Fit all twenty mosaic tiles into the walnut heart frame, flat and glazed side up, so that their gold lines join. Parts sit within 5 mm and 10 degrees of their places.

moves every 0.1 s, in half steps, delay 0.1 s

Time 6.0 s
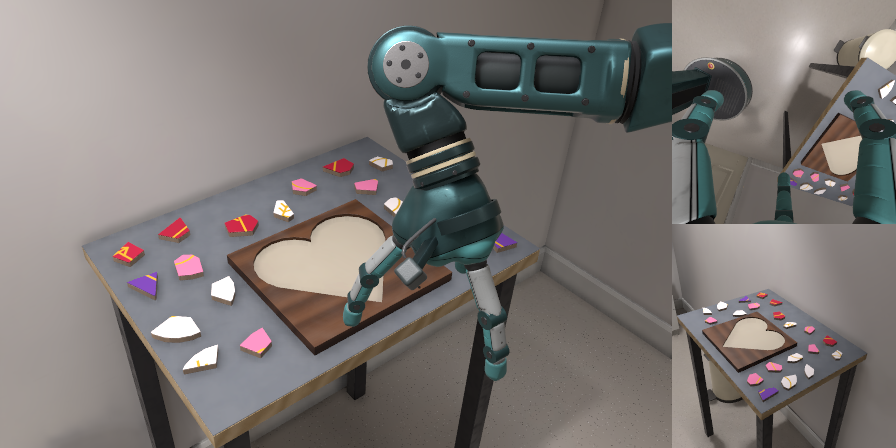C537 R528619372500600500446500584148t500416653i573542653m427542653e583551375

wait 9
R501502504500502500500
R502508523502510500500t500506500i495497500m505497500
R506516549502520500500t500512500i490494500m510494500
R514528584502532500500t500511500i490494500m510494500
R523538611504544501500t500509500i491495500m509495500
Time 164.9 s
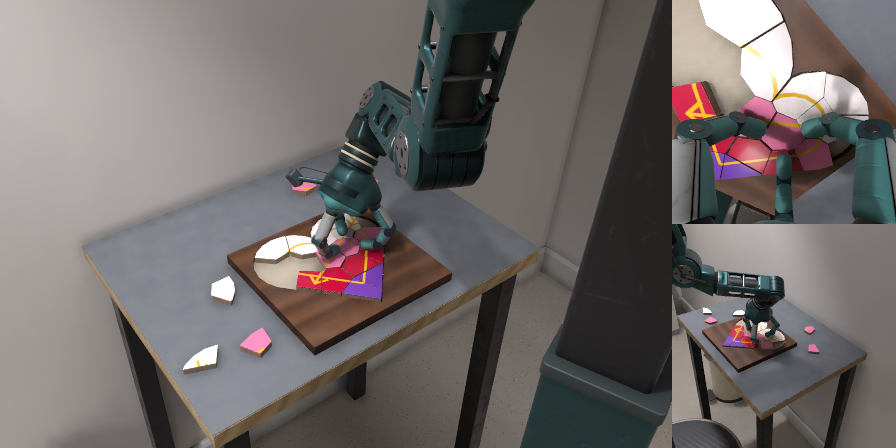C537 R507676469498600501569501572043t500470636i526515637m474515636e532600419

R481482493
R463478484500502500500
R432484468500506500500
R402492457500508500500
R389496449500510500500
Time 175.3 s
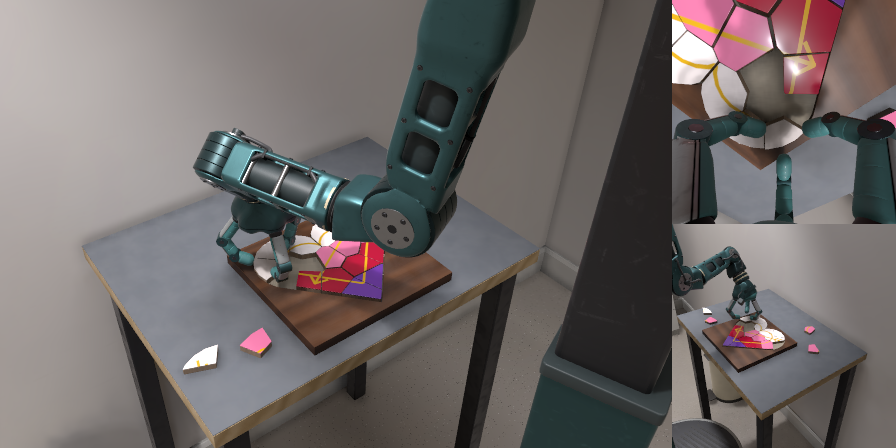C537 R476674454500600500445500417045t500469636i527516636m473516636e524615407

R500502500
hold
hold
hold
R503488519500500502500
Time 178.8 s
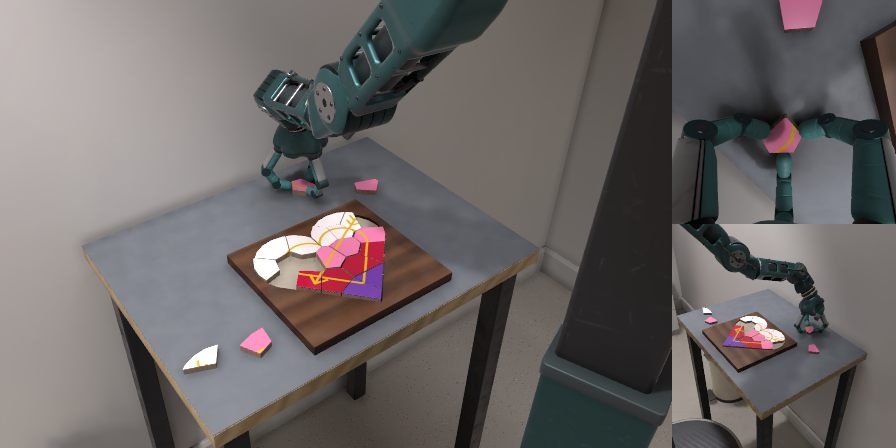C537 R486681518500600501460501408034t500474636i522513637m478513637e509597448

Rt500501498i497498497m503498497
Rt500503498i493496496m507496496
Rt500504498i493496496m507496496
Ri494496497m506496497
hold
Ri493496496
Rt500505497
hold
R500496500
R500478502
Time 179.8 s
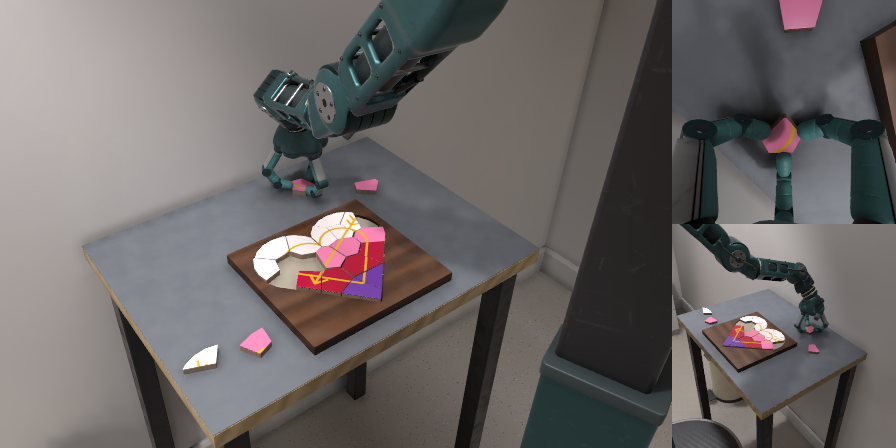C537 R486681518500600501460501408034t500474636i522513636m478512636e509598448

R500458500498500501500
R500454492
R501460482500502500500
R500482467500504500500
R498502460500506500500
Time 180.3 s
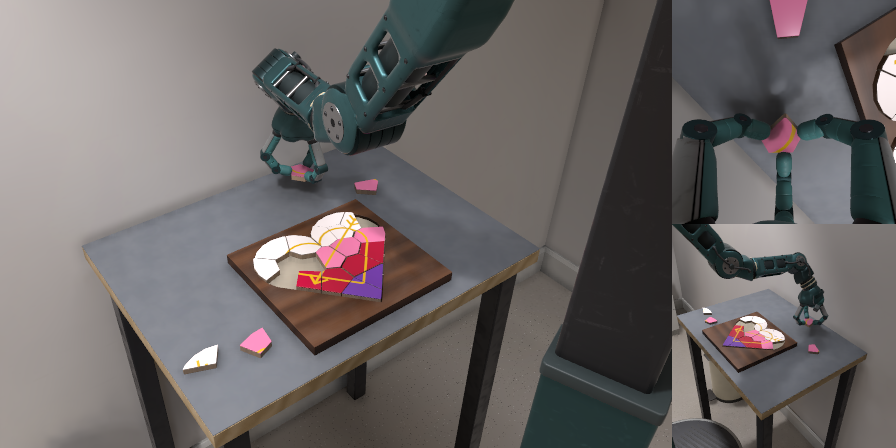C537 R486671514499600500459500409034t500474636i522513636m478512636e512603441

R499508473
hold
R500500500
hold
hold
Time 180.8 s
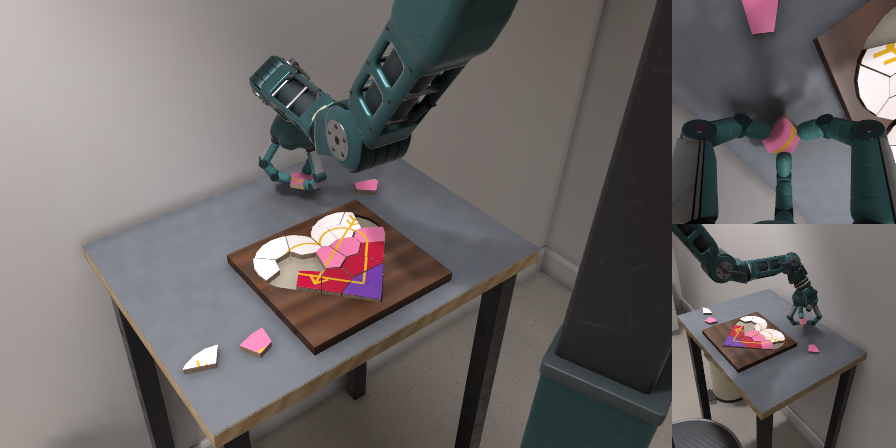C537 R486672510500600500457500410034t500474636i522513636m478512636e513605439

R498500500
Ri493495496m506495496e497484505
R500500500i493495496m506495496e497472505
Ri494495497m506495497e496464507
Ri494495496m506495497e494460509
R500502500i494495496m506495497e493456513
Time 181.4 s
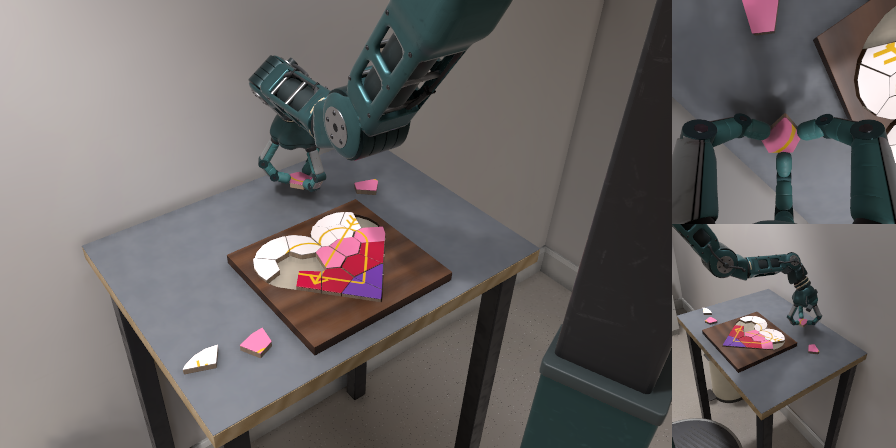C537 R486672510500600500457500410034t500474636i522512636m478512636e512597440

Ri494495496m506495497e492454515
R500500500500500500500i494494496m506495497e490454514
R500498500i494494496m506495497e490456514
Ri494494496m506495496e490464514
Ri494494496m506495496e493474511
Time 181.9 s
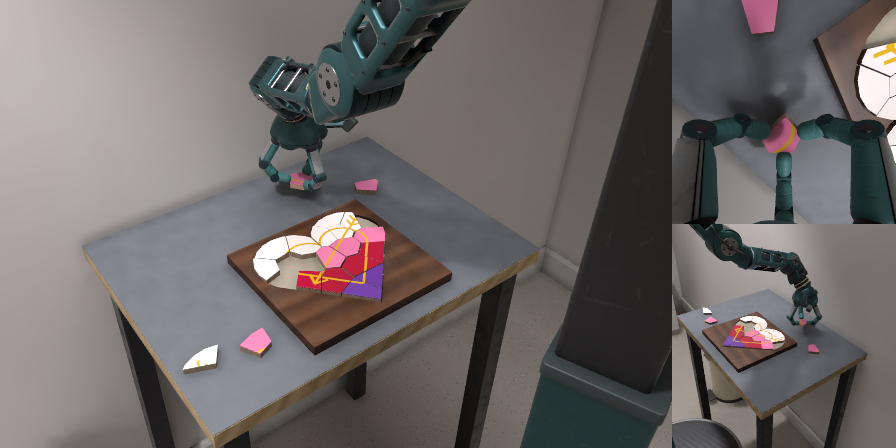C537 R486672511500600500457500410034t500474636i522512636m479512636e509585444

Ri494494496m506495496
Ri494494496m506495497
Ri494494496m506495497
Ri494494496m506495497
Ri494494496m506495496
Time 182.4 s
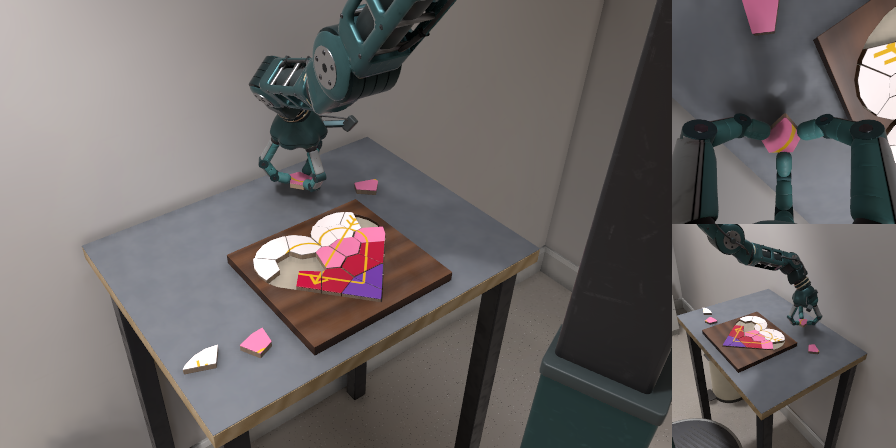C537 R486673510500600500457500410034t500474636i522512636m479512636e509584445

Ri494494496m506495496
R499494496500502500500i494494496m506495496
R499486487500508500500i494494496m506495497
R497482456500524500500i494494496m506495497
R497486415500546500500i494494496m506495497
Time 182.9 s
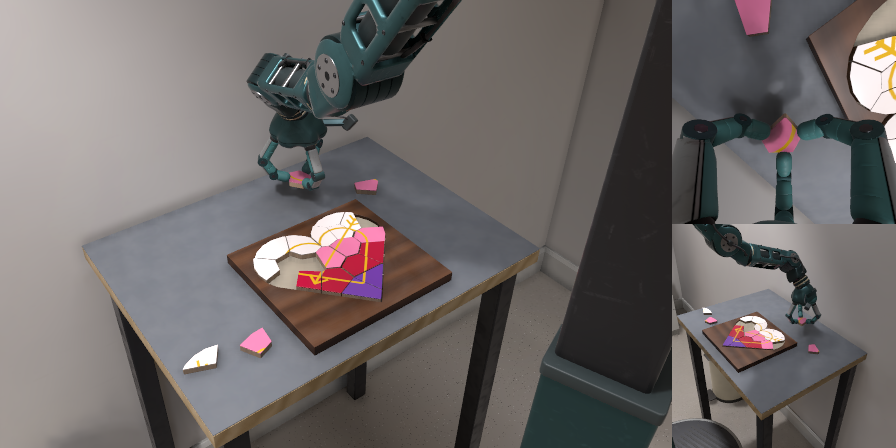C537 R485670506500600500449500414034t500474636i522512636m479512636e510588440

R496492386500560498500i494494496m506495496
R493496372500566498500i494494496m506495496
R492498368500568500500i494494496m505495496
R494500369498566500500i494494496m505495497
R496508384498556500500i494494496m505495497
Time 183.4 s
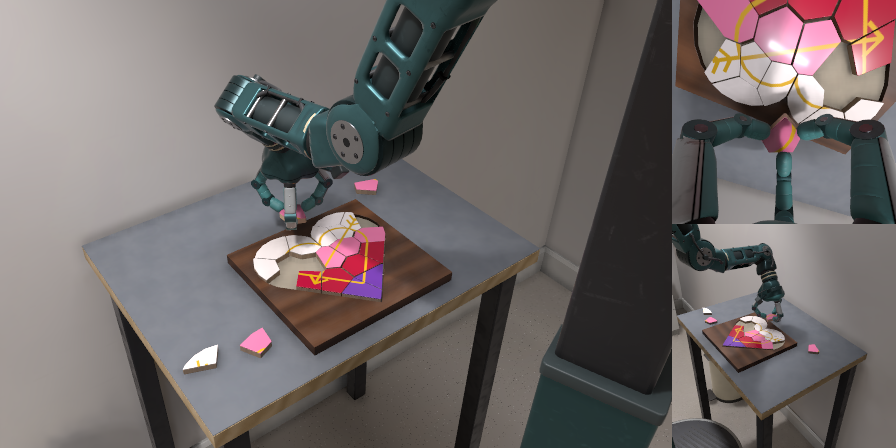C537 R484669472500600501409501458034t500474636i522512636m478512636e515597420

R496520408498542500500i494494496m505495497
R498524442496526499500i494494496m505495497
R499522473496512501500i494494496m505495497
R498516491498504501500i494494496m505494497
Ri494494496m505494497
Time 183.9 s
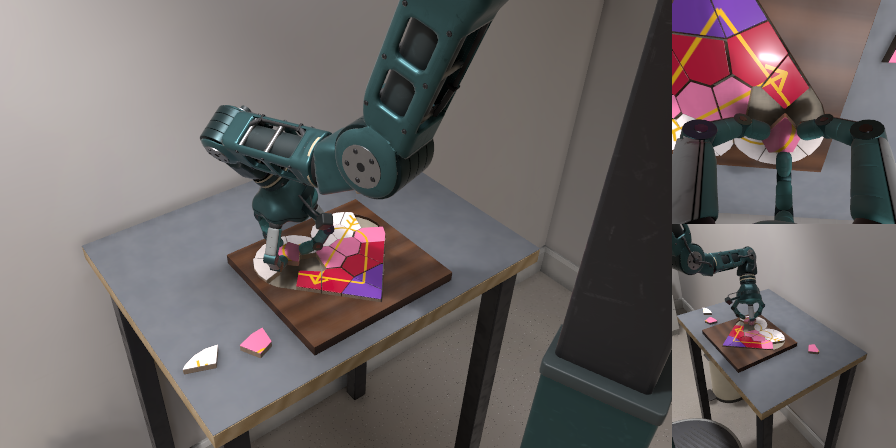C537 R483674458500600500402500479034t500474636i522512636m478512636e516598415

Ri494494496m505494497
Ri494494496m505494497
Ri494494496m505494497
Ri494494496m505494497
Ri494494496m505494497
Ri494494496m505494497
Ri494494496m505494497
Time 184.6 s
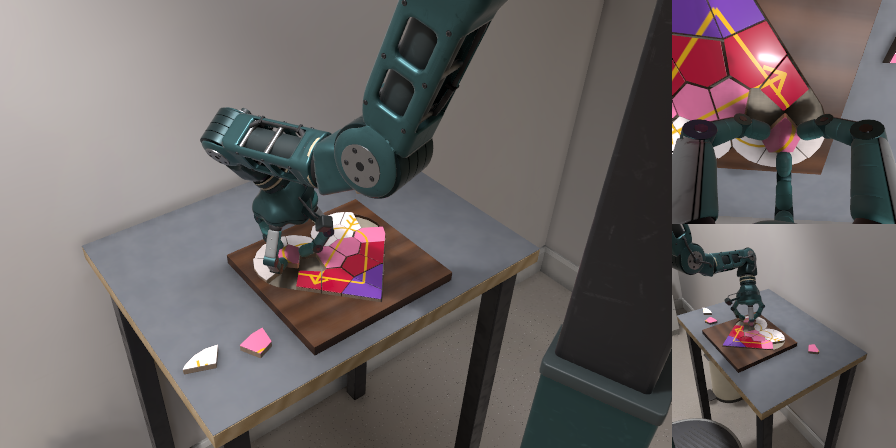C537 R483674458500600500402500479034t500474636i522512636m478512636e516598415

R502502500i494494496m505494497
R502504500498498500500i494493496m505494497
R502506500i494493496m505494497
R500508502i495493496m505494497
R500508500i495493496m505494497
R500508500i495494496m504495497
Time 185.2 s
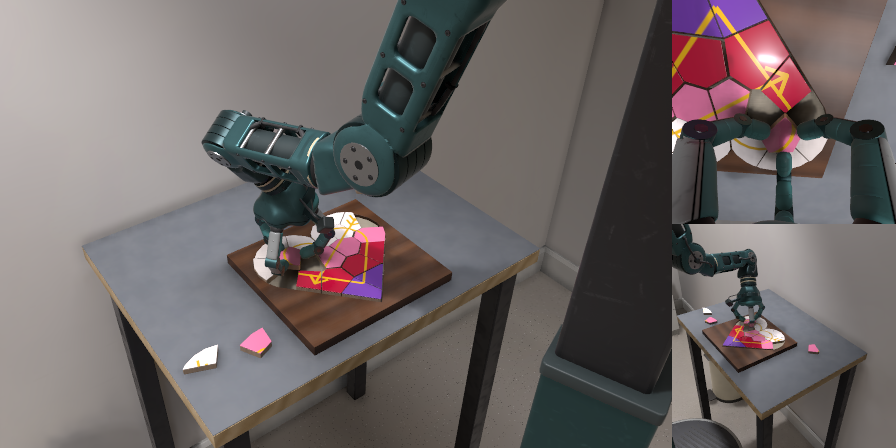C537 R483676458500600499403500478034t500474636i522512636m478512636e516598416

R500506498t500503499i497497499m502497499
Rt500499500i500500501m500500501
Ri501501500m499500500
Rt500497500i502501500m498501500
Ri503502499m497502499
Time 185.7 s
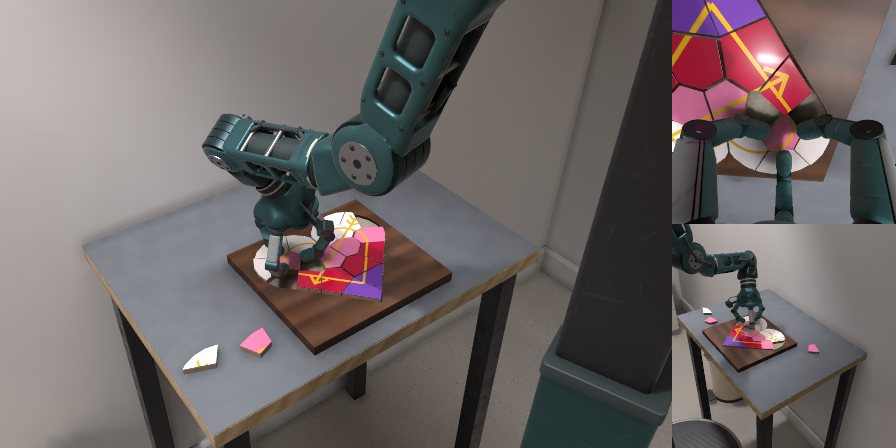C537 R484677458500600499402500478035t500474636i522513636m478513637e515598416

Ri503502500m497502500
Ri502501500
hold
hold
hold
R500494500502500500500t500500501
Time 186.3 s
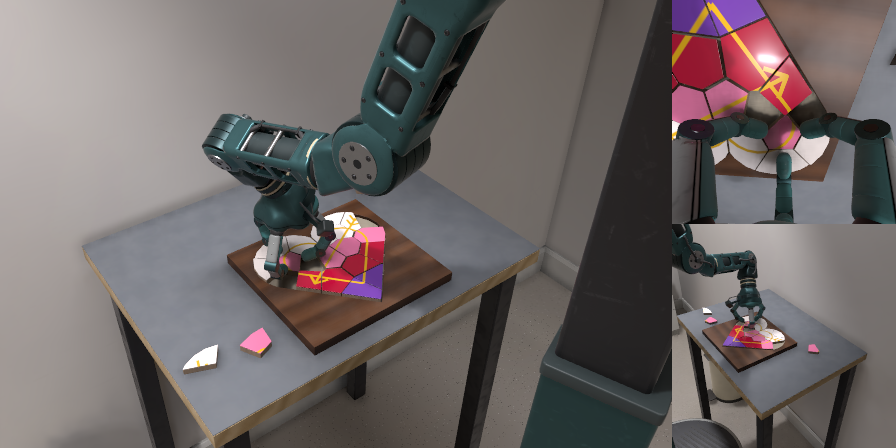C537 R484677458500600499403500478041t500471636i525514636m475514636e515598416

R499488498502498500500t500498501i502501500m498501500
R497480487502486500500
R494476476500472500500t500498500
R491484454500448500500
R486492434500426500500
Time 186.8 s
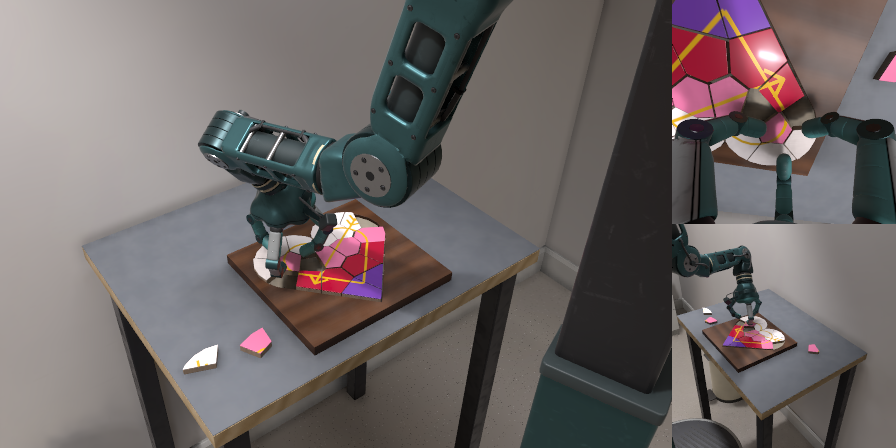C537 R482672453500600500410500456045t500469637i526515636m473515636e521600410

R484498426500416500500
R484500426500414500500
R483500428500412500500
R483500430500412500500
R483502430498414501500
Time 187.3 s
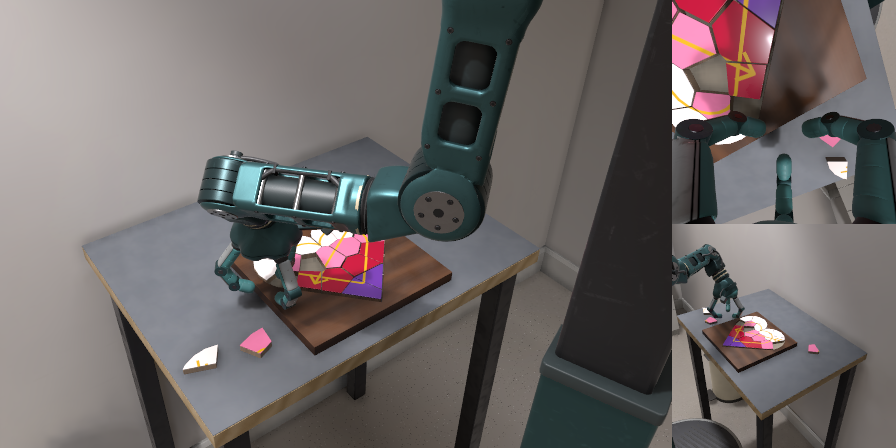C537 R477671432501600501472501404045t500469637i526515636m473516636e535602400

R484504432498416501500
R488510441500428502500
R490516456500446502500
R494518474498468500500
R497518489498486500500
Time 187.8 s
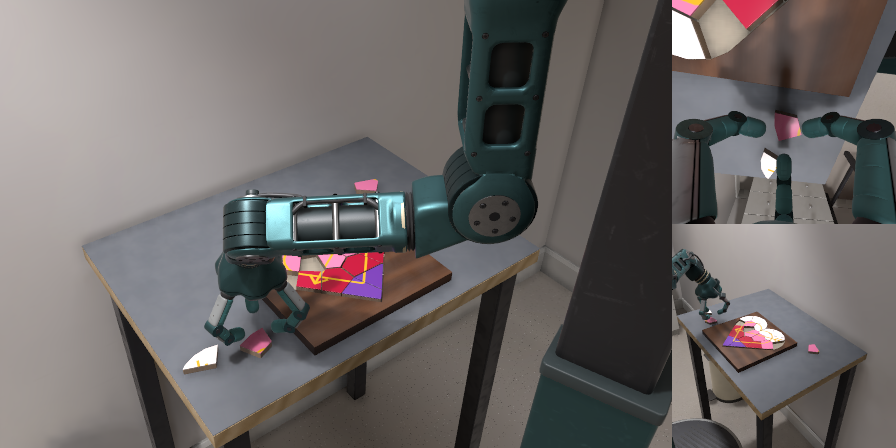C537 R474674418501600501530501405045t500469637i526515636m473516636e543601400

R497512495
hold
hold
hold
hold
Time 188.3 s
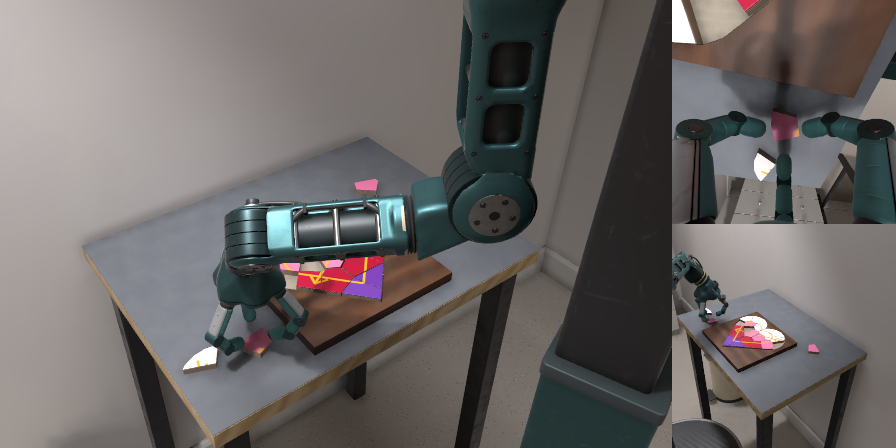C537 R474676418500600500532500405045t500469637i526515636m473516636e543601400

R503510503500498500500
R503520503
R503522503
R500520500500500502500
R500512500
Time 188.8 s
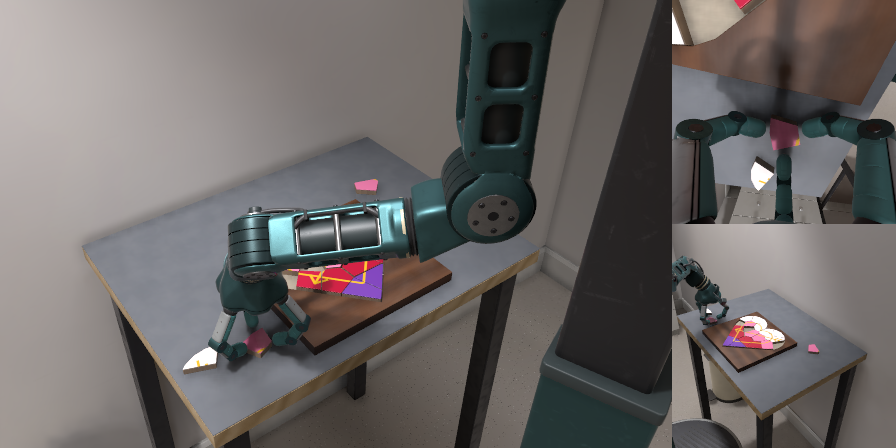C537 R475680418500600500533500406045t500469637i526515636m473516636e543601400

R500504500
hold
Rt500501500i498499500m502499500
Rt500507500i493496500m507496500
Ri491495500m509495500
Ri496498500m504498500
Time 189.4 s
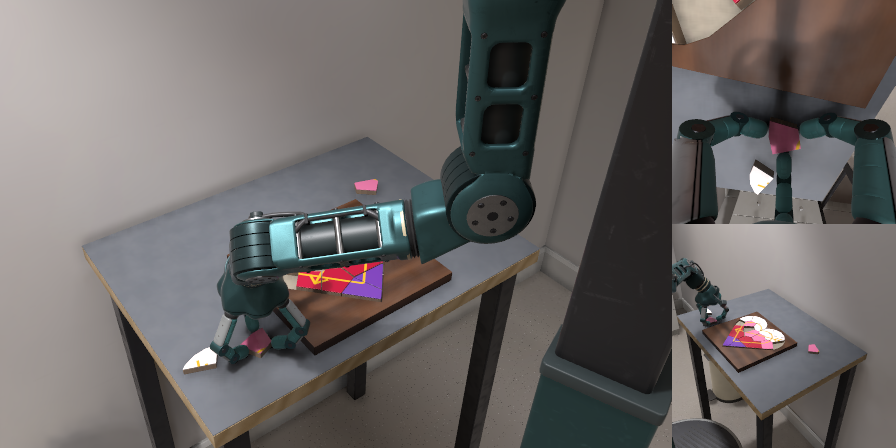C537 R475681418500600500533500406035t500474637i522513637m478513637e543601400

Rt500499500
Rt500501498i497498497m503498497
Rt500504497i493496496m507496496
Ri494497497m506497497
Ri494496497m506496497
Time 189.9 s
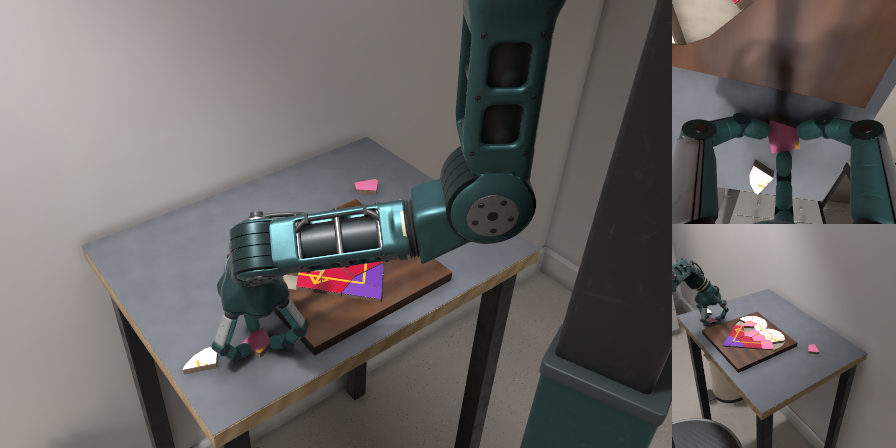C537 R475681418500600500533500406034t500473636i521512636m479512636e543601400

Rt500505497i493496496m506496496
Ri492495495m507496496
hold
hold
R500478500
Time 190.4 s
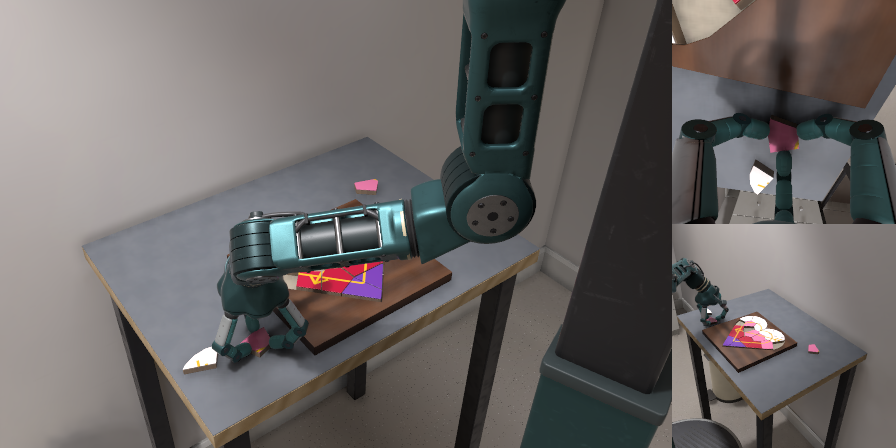C537 R475681418500600500533500406034t500473636i521512636m479512636e543601400

R500456502500502500500
R501456504500514500500
R502466507501532502500
R503474513500556506500
R504480517500574508500
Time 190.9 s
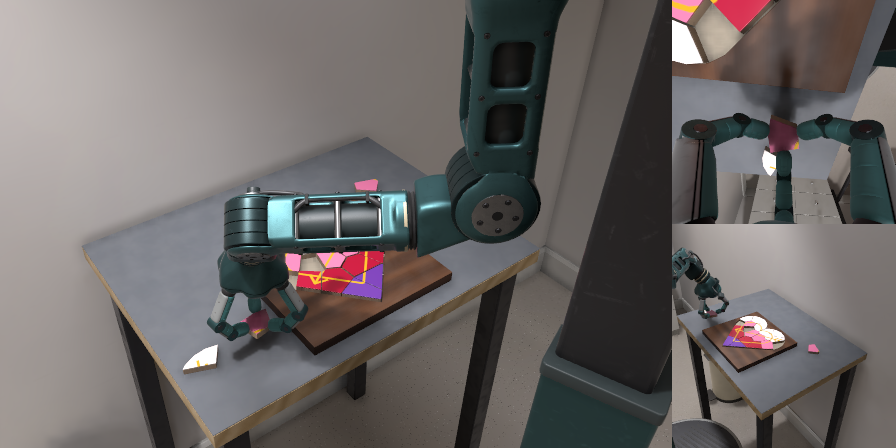C537 R475671420497600501509501400034t500473636i521512636m479512636e543601400

R505486520501584513500
R507490522500586515500
R509490521498586518500t500506497i493494495m506496497
R507490520497584522500i493494495m506496497
R507488520498582526500i493494495m506496497
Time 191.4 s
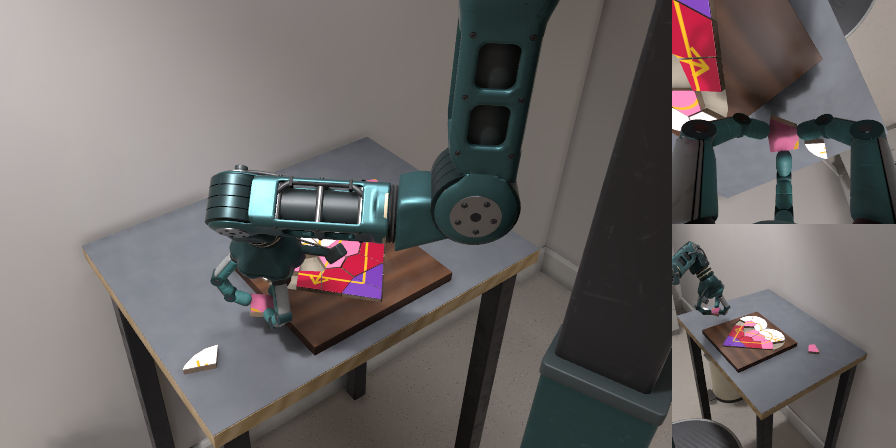C537 R477668426483598507434494425034t500473636i521512636m479512636e540602400

R507488520495582530500i493494495m505496497
R508488518492580533500i493494495m505496497
R508488518491580535500i493494495m505496497
R507490520486580531500i493494496m505496497
R507494520479580526500i494494496m505496497
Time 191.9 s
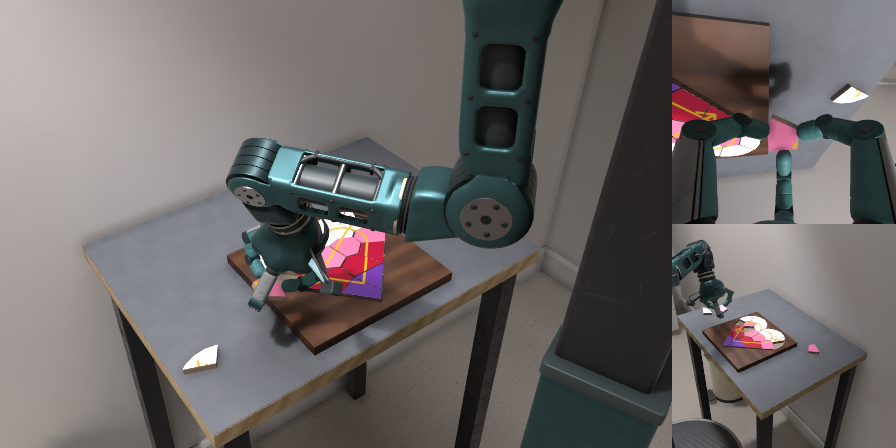C537 R478664431464591519407465493033t500473636i521512636m480512636e544601397

R505496522476580521500i494494496m505496497
R502498523472580520500i494494496m505496497
R504500524470580519500i494494496m505496497
R507500522471580517500i494494496m505496497
R505500520471580515500i494493496m505496497
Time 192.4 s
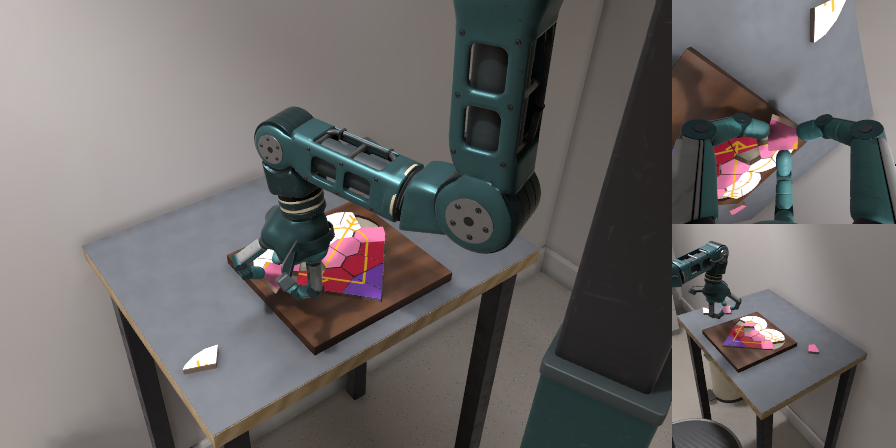C537 R480664438464590524439458567033t500473636i521512636m480512636e542601395

R505502520469580515500i494493496m505496497
R505508522467580506500i494493496m505496497
R502512523464578497500i494493496m505496497
R502514523463578491500i494493496m504496497
R502514523466580487500t500506496i494493496m504496497
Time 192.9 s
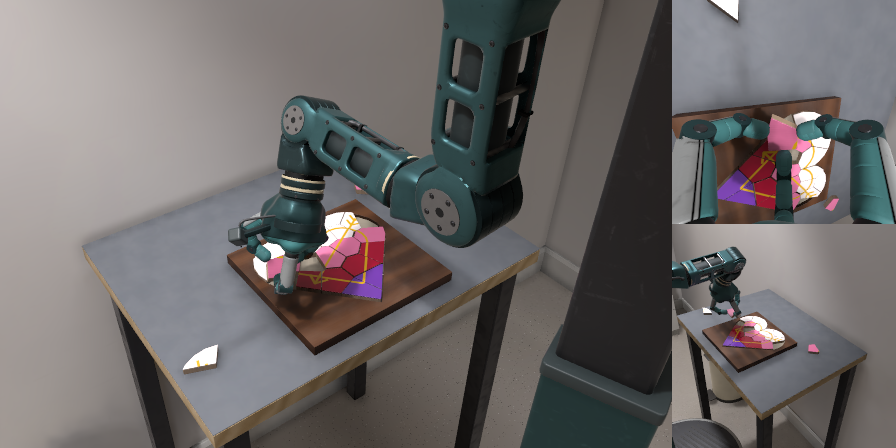C537 R481666443479596517507484598033t500473637i521512636m480512636e536602400

R505516522470580486500i494493496m504496497
R505518520474580487500i494493496m504496497
R504520517480568489500i494493496m504496497
R502522515486552490500i494493496m504496498
R502520509492532492500i494493496m504496498
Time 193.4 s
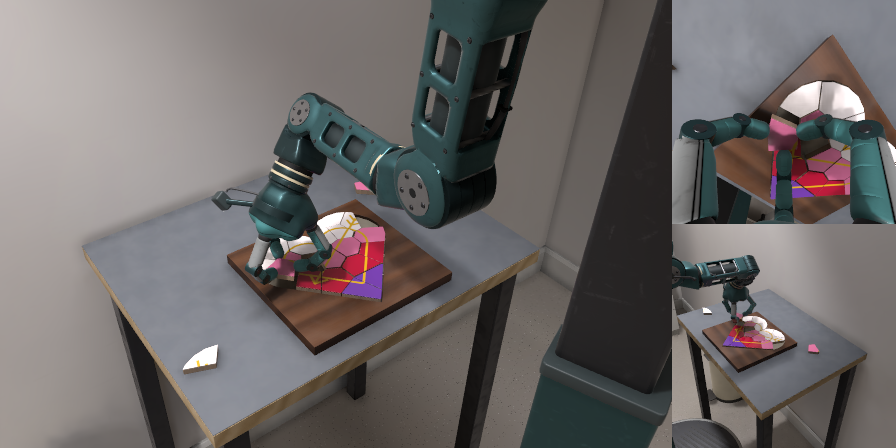C537 R483672448497600502567500574033t500473636i521512636m480512636e532601406

R501514504495516495500i494493496m504496498
R500508500i494493496m504496497
Ri494493496m504496497
Ri495493496m504496497
Ri495493496m504496497
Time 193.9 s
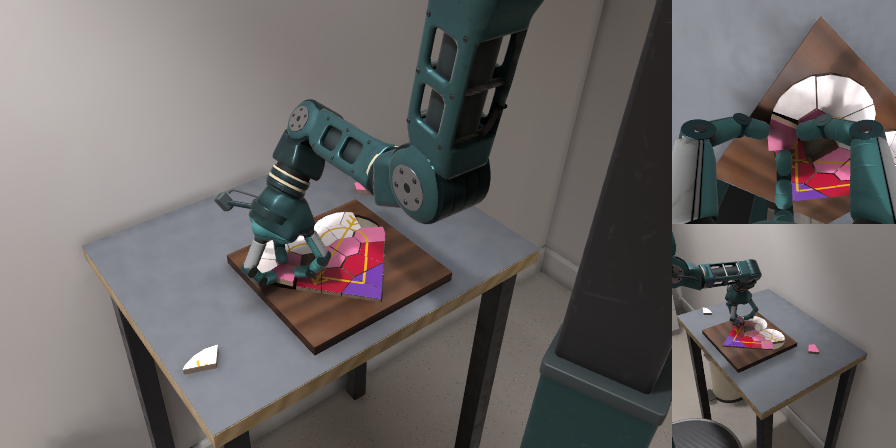C537 R483674449500600500572500569033t500473636i521512636m480512636e531601407

Rt500507496i495493496m504496497
Ri495493496m504496497
Ri495493496m504496497
Rt500506496i495493496m503496497
Ri495493496m503496497
R501502504495492495500i495493496m503496497
R500504506494484492500i495492496m503496498
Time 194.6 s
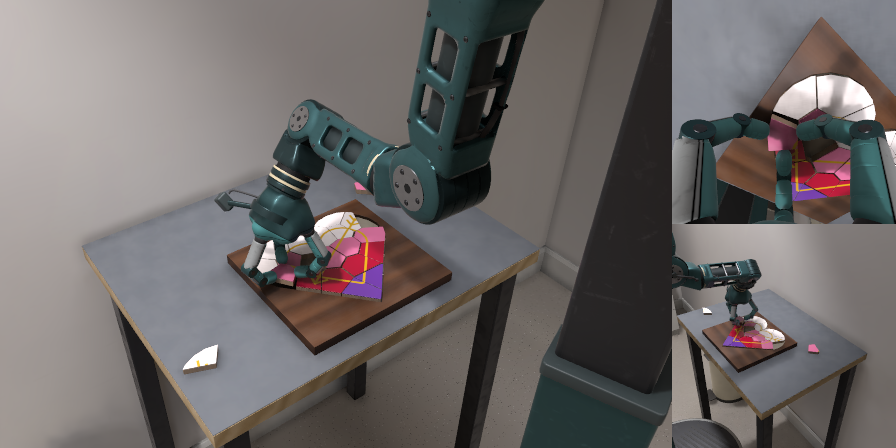C537 R483674449501600499570500571033t500473636i521512636m480512636e530601409

R499506504495488495500i495492496m503496498
R500508502i495492496m503496498
R500508500t500507496i495493496m504495497
R500506498t500504498i496495497m503496498
R500504498t500501499i499498499m501499499
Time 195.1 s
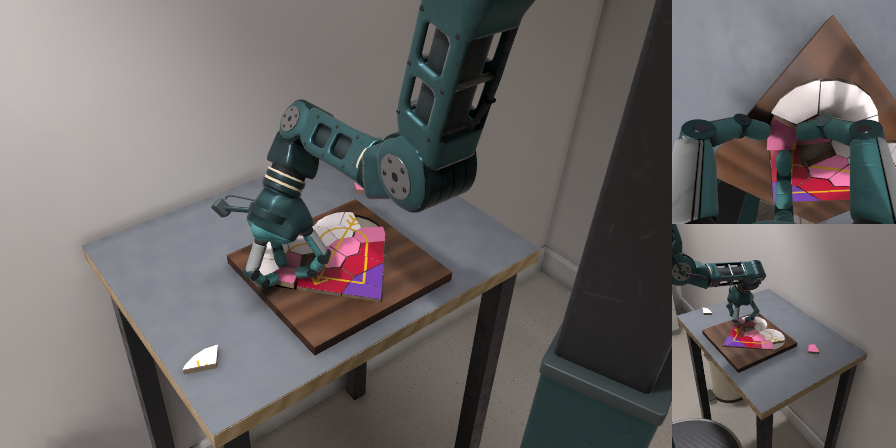C537 R483676449504600497566500575032t500474635i520512636m479512636e528601412

Rt500499500i501500500m499500500
Rt500498500i501501500m499501500
Rt500497500i502501500m498501500
Ri503502500m497502500
Rt500499501
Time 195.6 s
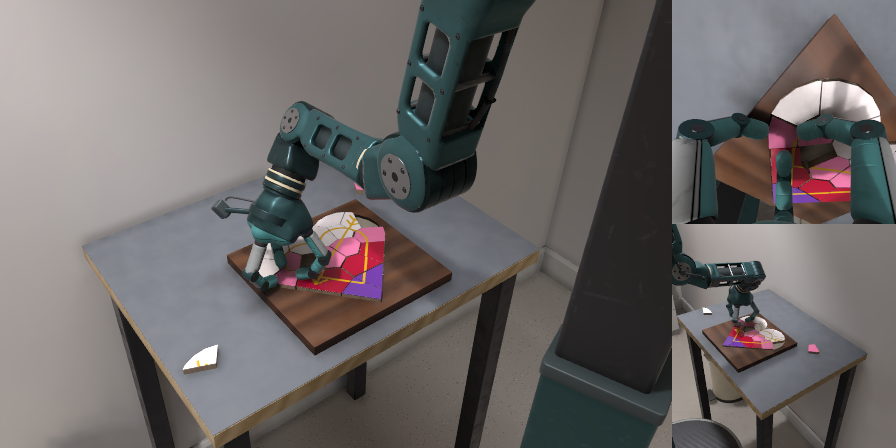C537 R483676449504600497566500575037t500472635i522513636m477513636e528601412

Rm498501500
Ri501501501
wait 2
R502496500503500505500
R499490498506498508500t500501500i499500500
R488480481505492505500m501500500
